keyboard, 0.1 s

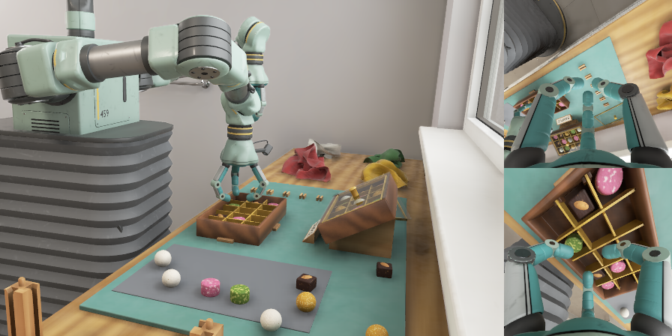R -23 324 1075, 0 100 0, 16 0 -99, 46, tips 0 -31 132, 27 15 132, -27 15 132. L 4 155 1383, 0 100 -1, 31 0 95, 15, tips 0 15 147, 14 -8 147, -13 -8 147. Base. Camera 384, 1 22 97, 100 -4 0

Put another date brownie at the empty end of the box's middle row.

R> d8 r1 s22 e3
